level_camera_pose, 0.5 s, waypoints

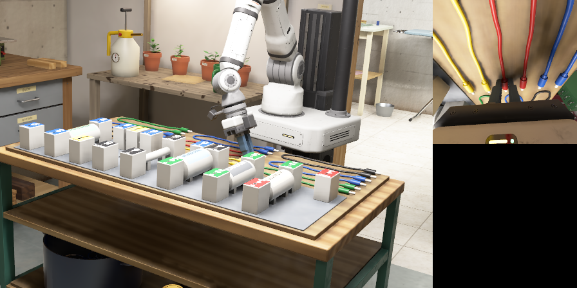R 126 537 1759, 35 91 -22, 54 0 84, 13. Base. Camera 1424, 2 28 96, 100 -6 0
R532634690535591478554500584013 B500500500

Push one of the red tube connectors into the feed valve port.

R534622687535591479553499585000
